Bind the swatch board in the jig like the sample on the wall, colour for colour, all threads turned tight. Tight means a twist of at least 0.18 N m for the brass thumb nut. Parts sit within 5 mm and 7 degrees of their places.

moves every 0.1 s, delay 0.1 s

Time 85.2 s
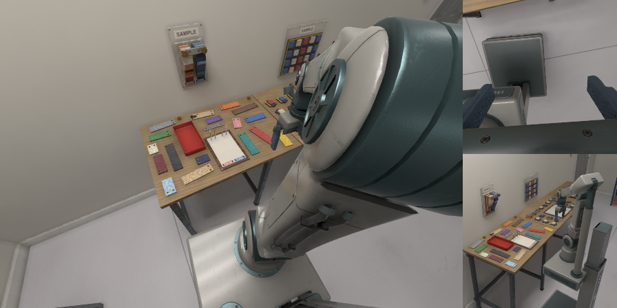C552 R550611350501600500593500536110e527517272 E479552

hold
B500500498
B500500493
B500500485
B500500476
B500500468
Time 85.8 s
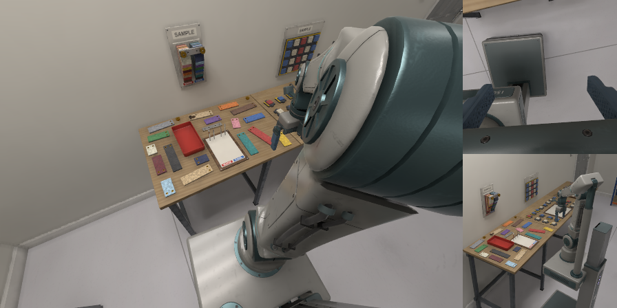C552 R550611350501600499593500536110e527517272 E479552

R501500500 B500500461
B500500455
B500500449
B500500443
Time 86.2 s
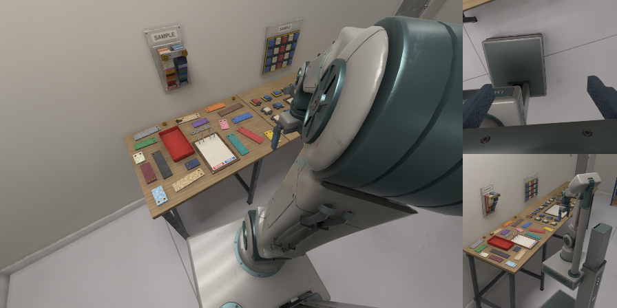C552 R550611350501600499593500536110e527517272 E479552

B500500438
B500500432
B500500428
B500500423
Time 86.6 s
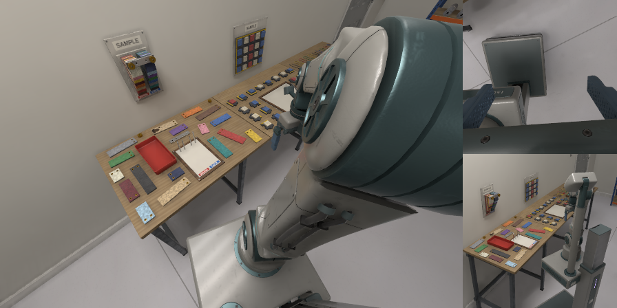C552 R550611350501600499593500536110e527517272 E479552

B500500420
B500500416
R501500500 B500500414
B500500412
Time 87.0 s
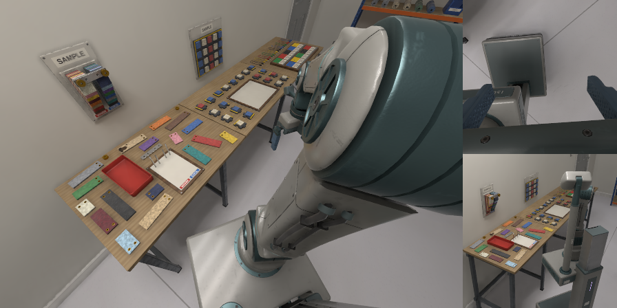C552 R550611350501600499593500536110e527517272 E479552

B500500412
B500500412
B500500412
B500500413
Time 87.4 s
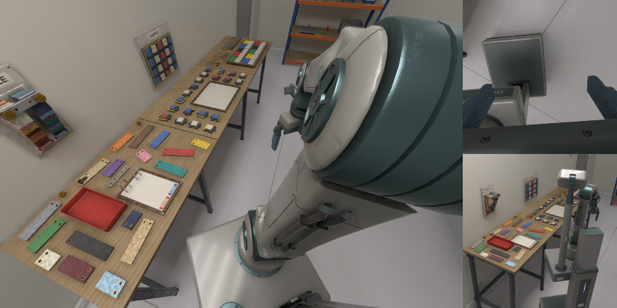C552 R551611350500600499593500536110e527517272 E479552

B500500415
B500500418
B500500421
B500500425
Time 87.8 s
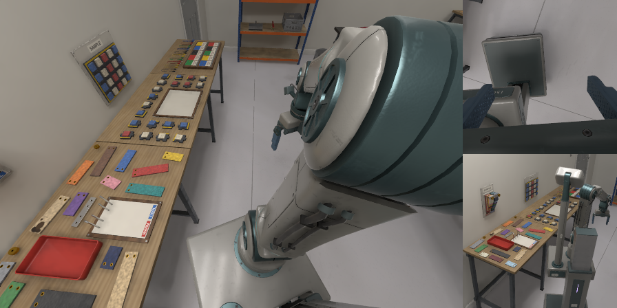C552 R551611350500600499593500536110e527517273 E479552

B500500429
B500500435
B500500440
R499500500 B500500447
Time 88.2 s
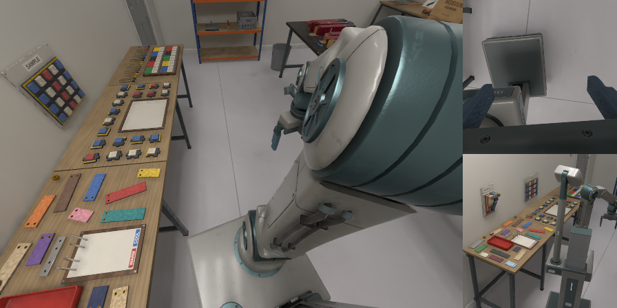C552 R551611350500600499593500536110e527517272 E479552

B500500453
B500500460
B500500466
B500500474
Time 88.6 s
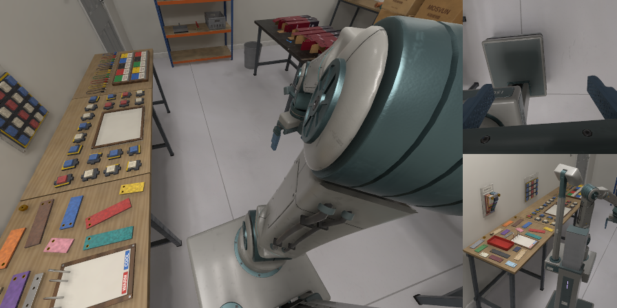C552 R550611350500600499593500536110e527517272 E479552

B500500481
B500500489
R499500500 B500500497
B501500506
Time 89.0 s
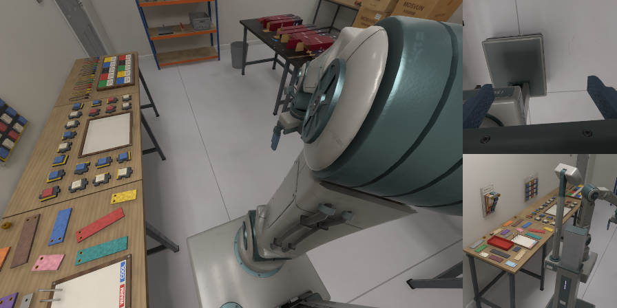C552 R550611350500600500593500536110e527517272 E479552

B503500514
B505500524
B506500533
B508500541
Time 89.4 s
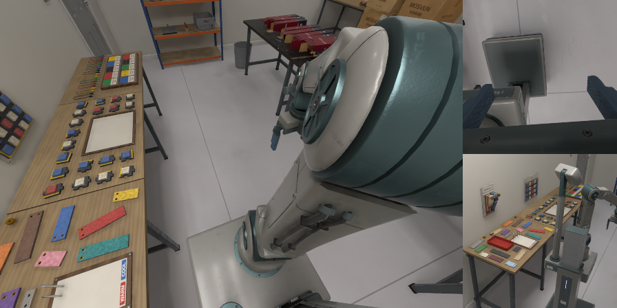C552 R550611350500600500593500536110e527517273 E479552

B510500548
R499500501 B511501554
B512501561
B513501567
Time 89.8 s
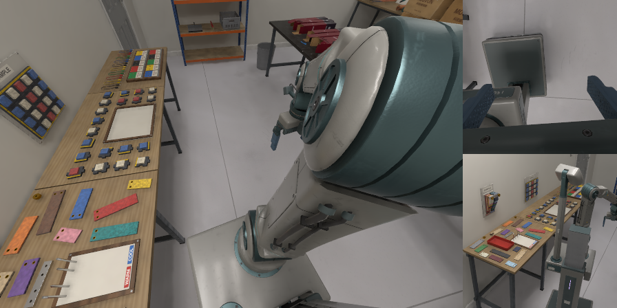C552 R550611350500600499593500536110e527517272 E479552

B515501572
B516501577
B517501580
B517501584
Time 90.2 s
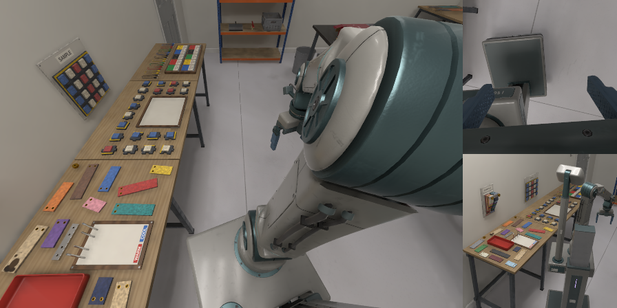C552 R550611350500600499593500536110e527517272 E479552

B517502586
B517502587
B517502586
B517502584
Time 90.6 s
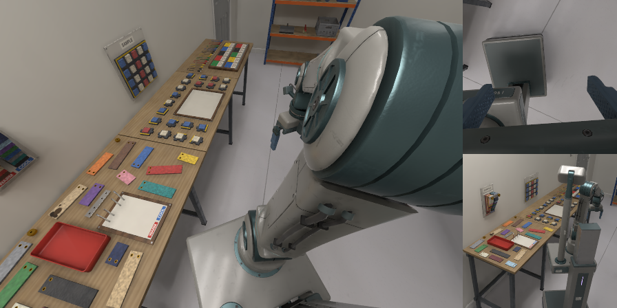C552 R550611350501600499593500536110e526517273 E479552

B517502583
B517502581
B516502577
B515501572
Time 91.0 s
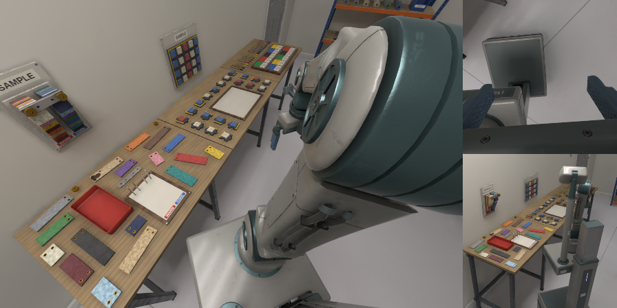C552 R550611350501600499593500536110e527517272 E479552

B513501566
B512501561
B511501556
B510501549
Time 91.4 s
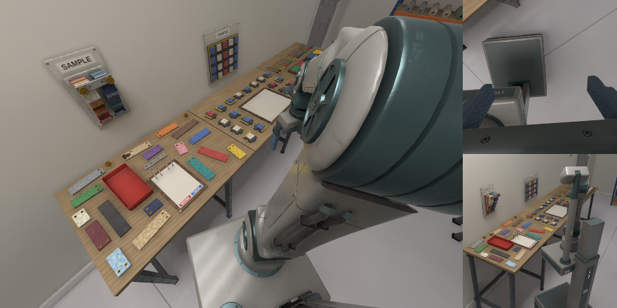C552 R550611350501600499593500536110e527517273 E479552

B509501541
B507501533
B505501525
B503501516
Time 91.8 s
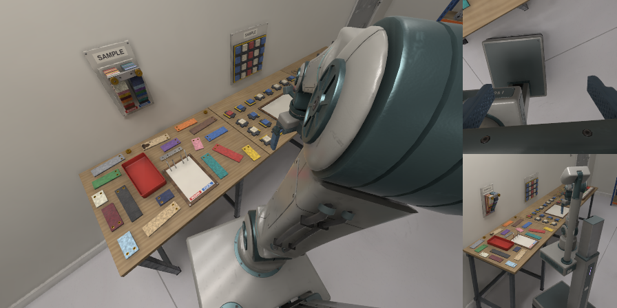C552 R550611350501600499593500536110e527517272 E479552

R501500499 B501501508
B502501509
B506501521
B513501540
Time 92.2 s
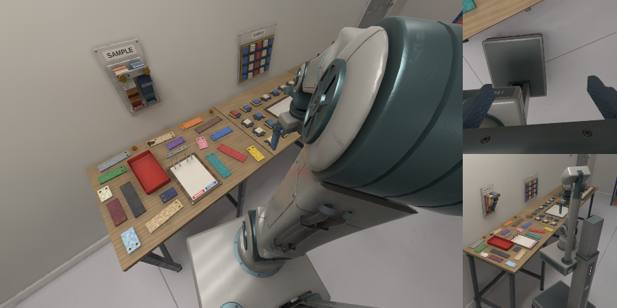C552 R550611350500600500593500536110e527517273 E479552

B518502554
R499500501 B521502562
B522502564
B522502562
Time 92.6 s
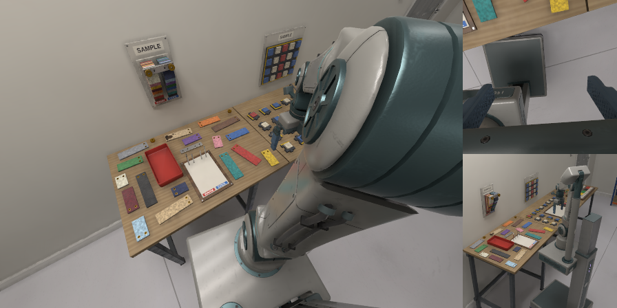C552 R550611350500600500593500536110e526517273 E479552

B520502558
B516501547
B511501533
B505501517
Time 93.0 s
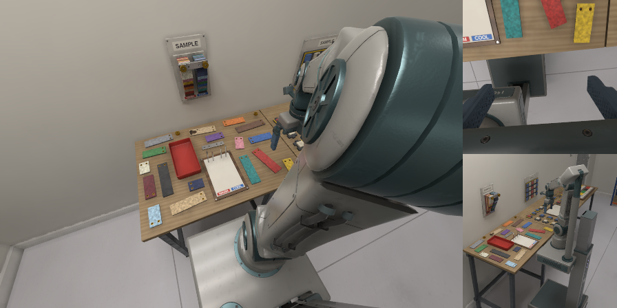C552 R550611350501600499593500536110e527517273 E479552

hold
R501499499
hold
hold
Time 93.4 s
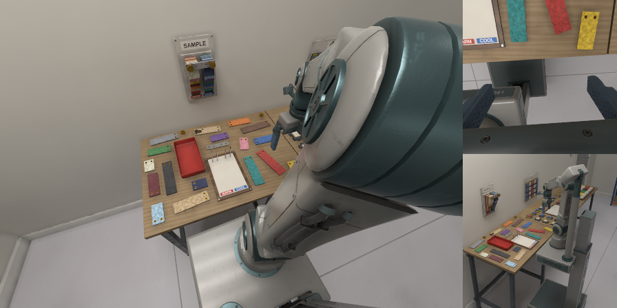C552 R550610350501600499593500536110e527517272 E479552

B500500500
R500503500e500503500
R500510500e500510500
R500517500e500517500
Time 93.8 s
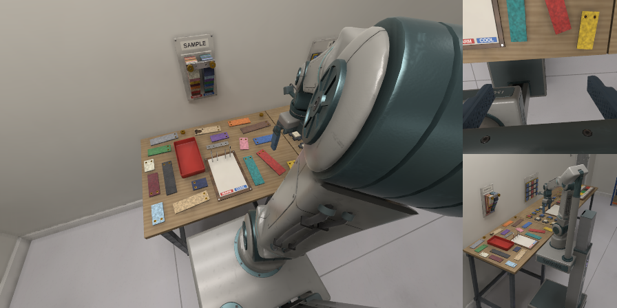C552 R550610350501600500593500536110e527517272 E479552

R500518500e500519500
R500512500e500513499
hold
hold
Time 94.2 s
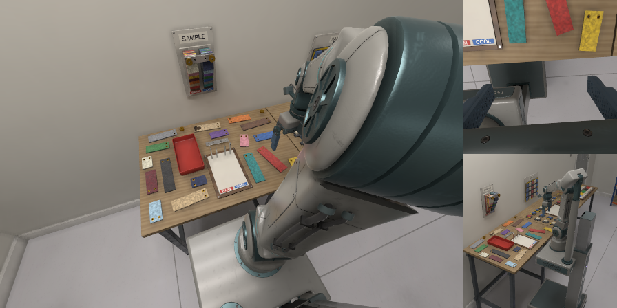C552 R550610350500600499593500536110e527517272 E479552

hold
hold
E501500
E515504
E539510
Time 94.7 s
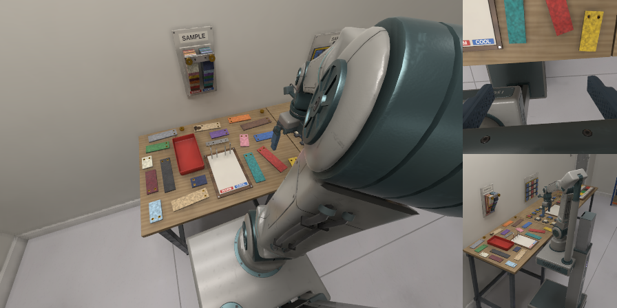C552 R551610349501600500594500535110e528517272 E480552

E561516
E563517
E545512
hold
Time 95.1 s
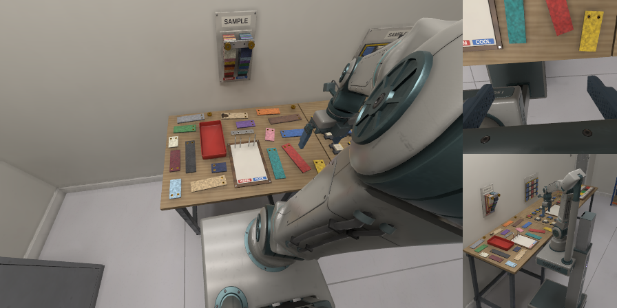C555 R575610337500600499599500514110e535516266 E492555

hold
hold
hold
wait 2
R496503503
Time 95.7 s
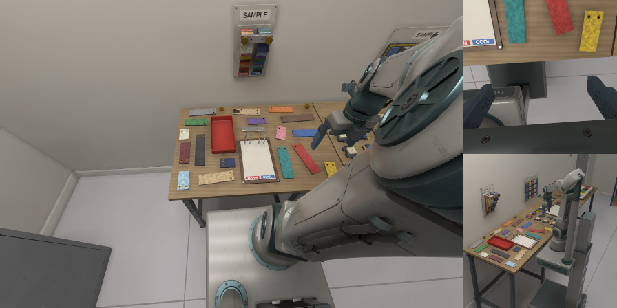C556 R580609333500600499600500509110e537516265 E495556

R490507507
R481514514501500500500
R474519520502500500500
R467523525502500500500
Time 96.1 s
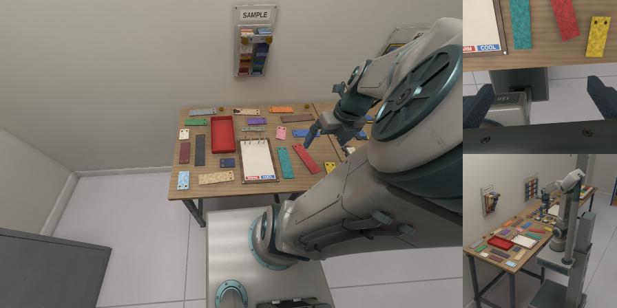C556 R575613337500600500600500509110e537516266 E495556

R463525528503501501500
R460526530503501501500
R460525530503500500500
R460525530503500500500
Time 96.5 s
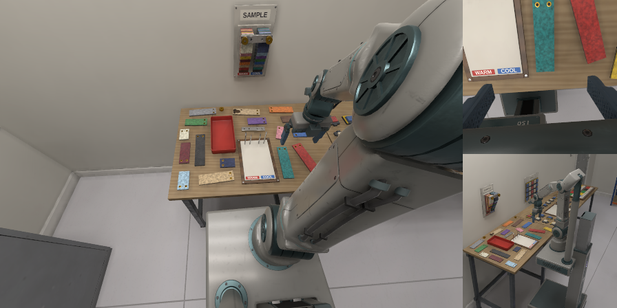C556 R557625350500600504600499508110e537516278 E495556

R461525529
R461525529503501501500
R461525529
R464524527503500501500
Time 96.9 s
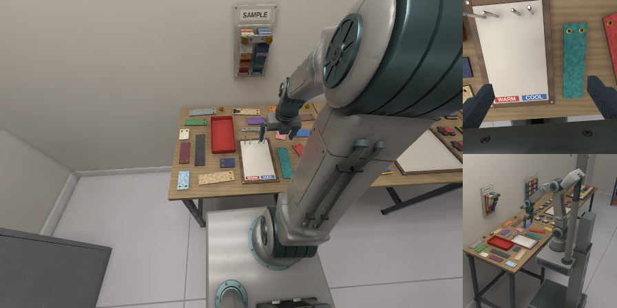C556 R543635361500600507600500507110e536517289 E495556

R469522524
R479516516502500500500
R487509510
R494504504
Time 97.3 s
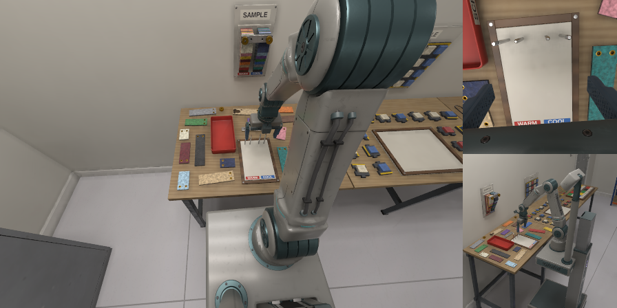C556 R531643370500600510600499507110e532521302 E495556

R498502502501500501500
R500500500
hold
hold
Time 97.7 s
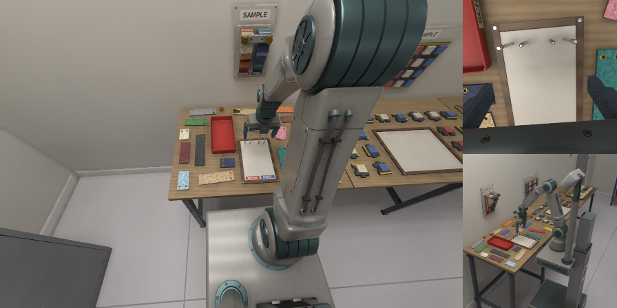C556 R530643370499599511600500507110e532521303 E495556

hold
R505500504500503500460
R510500508500506500460
R518500515500511500471
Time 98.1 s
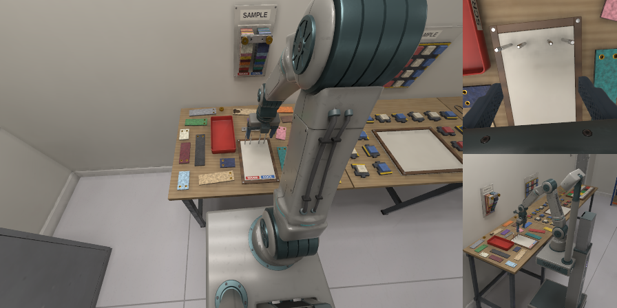C556 R532643371499599511600500504074e532521303 E495556

R526500520500516500500
R532500525500519500500
R534499528500519500500
R536499528500520500500
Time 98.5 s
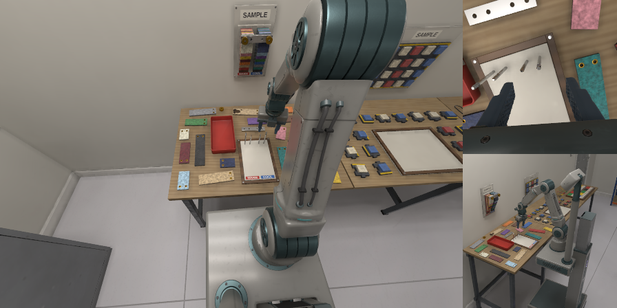C556 R545643381502599510598500478060e534524311 E495556

R536500529500520500500
R536500529500520500500
R536500528500519500500
R535500528500519500500
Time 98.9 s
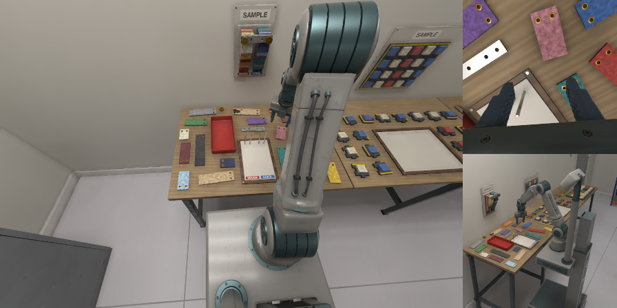C556 R560643393505600509587500451060e537530322 E495556

R536500528500520499500
R536500529500520499500
R535500528501520500500
R536500528501520500500
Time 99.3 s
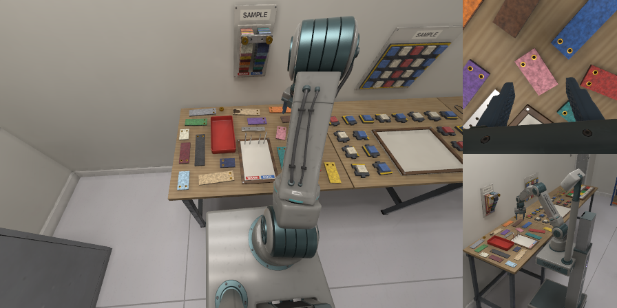C556 R573643404507599507572500430060e539536330 E495556

R536499528500519500500
R535500529500519500500
R535502528501520500500
R535509528501520500500
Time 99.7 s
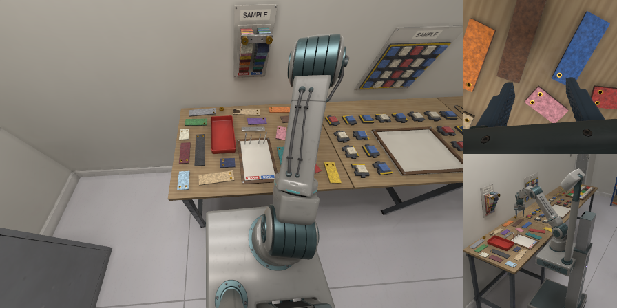C556 R590644417509600505546500411060e546550343 E495556

R535518528500519499500
R533530527500519500500
R529536524501517500500
R522530516501513500500
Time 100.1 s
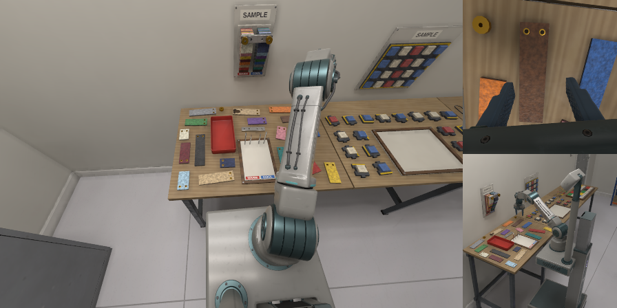C556 R602653427510600502522500403060e553564352 E495556

R513520510501508499500
R505509505500504499500
hold
hold
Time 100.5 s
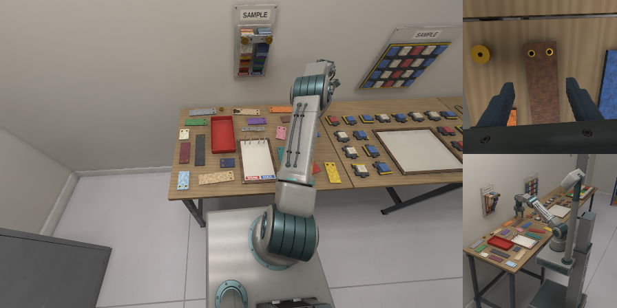C556 R607660431511599501512499401060e558577357 E495556

R500499500501500500500
R500499500
hold
R500502499
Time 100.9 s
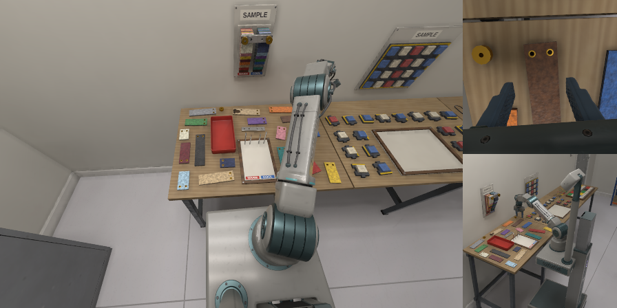C556 R607660431511599501512500401060e558577357 E495556

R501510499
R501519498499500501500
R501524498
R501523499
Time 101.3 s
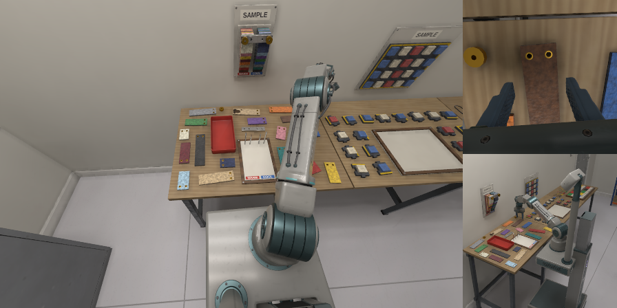C556 R607665430510600501512499401060e558579357 E495556

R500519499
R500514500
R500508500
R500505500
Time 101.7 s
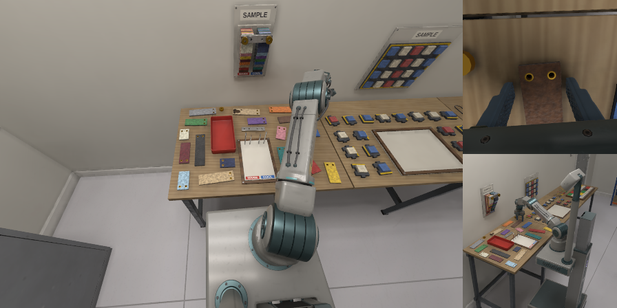C556 R607673430510600501512499401060e559583359 E495556

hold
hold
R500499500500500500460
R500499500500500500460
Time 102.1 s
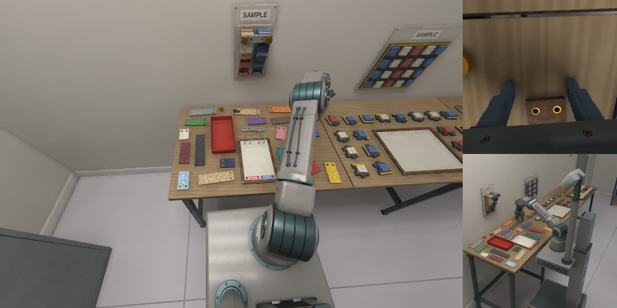C556 R607673430510600501512499401055e559583359 E495556

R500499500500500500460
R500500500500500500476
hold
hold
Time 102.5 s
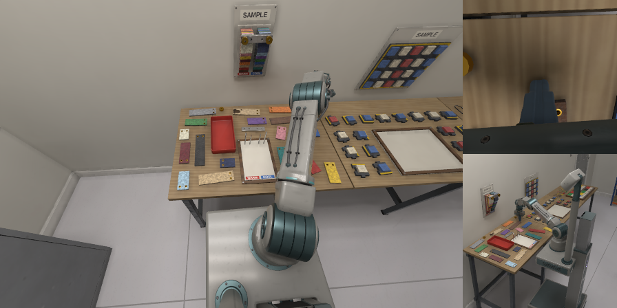C556 R607673430510600501512499401000e559583359 E495556

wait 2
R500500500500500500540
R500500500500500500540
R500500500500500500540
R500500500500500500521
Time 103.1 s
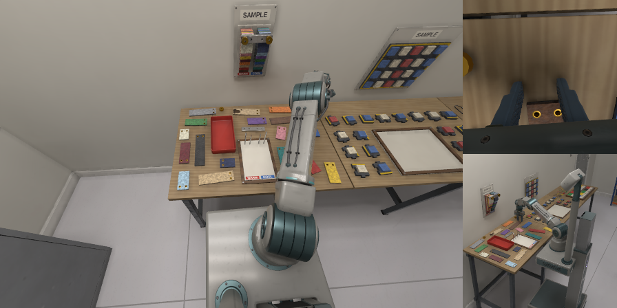C556 R607673430510600501512499401049e559583359 E495556

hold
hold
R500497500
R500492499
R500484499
